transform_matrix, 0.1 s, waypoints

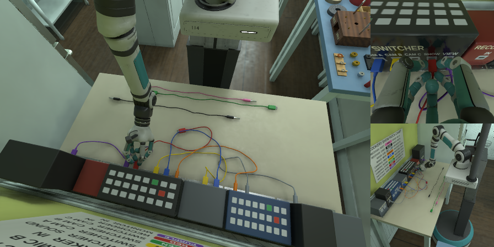R 613 -209 63, 80 -4 -60, -51 -59 -63, 25, tips 0 -28 146, 27 -9 147, 7 10 146, 12 -17 93, -10 -3 146. Base. Camera 708 59 735, -39 -15 -91, -22 97 -7
matrix: 0.331 -0.505 0.797 0.613 -0.804 -0.593 -0.042 -0.209 0.494 -0.627 -0.603 0.063; gripper: 0.025; thumb: 0.000 -0.028 0.146; index: 0.027 -0.009 0.147; middle: 0.007 0.010 0.146; ring: 0.012 -0.017 0.093; little: -0.010 -0.003 0.146
base: 0.000 0.000 0.000

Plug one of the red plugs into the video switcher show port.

matrix: 0.336 -0.477 0.812 0.612 -0.806 -0.592 -0.015 -0.207 0.488 -0.650 -0.583 0.059; thumb: 0.000 -0.028 0.147; index: 0.027 -0.009 0.146; little: -0.010 -0.004 0.146
